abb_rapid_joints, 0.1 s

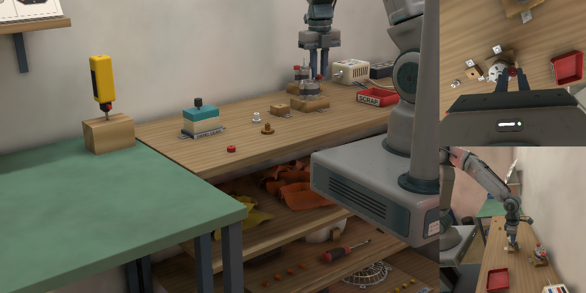R joints -6 23 -20 111 10 49 173, 511 -80 901, -1 0 -100, -20 -98 0, 19. Torso joints 440. Camera -677 889 1252, 83 -44 -35, -48 -87 -4
MoveAbsJ [-6.1,22.5,-19.9,110.5,10.2,49.0,172.6], vmax, fine, tool0;
g_MoveTo 18.7;
Set_torso [439.9];

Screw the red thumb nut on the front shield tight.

MoveAbsJ [-7.0,22.9,-20.8,110.5,10.4,48.9,172.7], vmax, fine, tool0;
g_MoveTo 0.3;
